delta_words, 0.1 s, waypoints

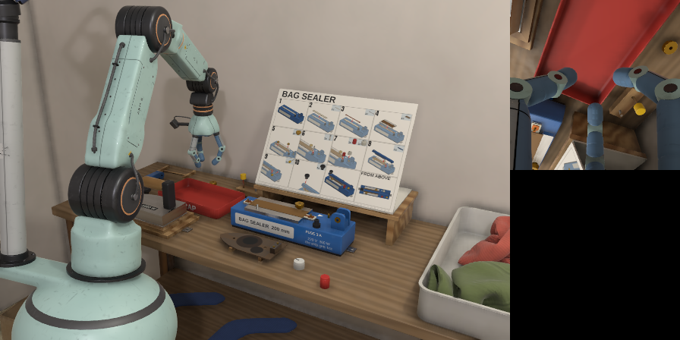R -158 519 1469, -1 100 3, 58 -1 82, 42, tips 0 -29 147, 25 15 147, -25 15 146. Base. Camera 665, 0 35 94, 100 1 0

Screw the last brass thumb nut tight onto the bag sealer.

R near 1 tipaway 0 open 1t500499499i500501500m500500500 B504521500
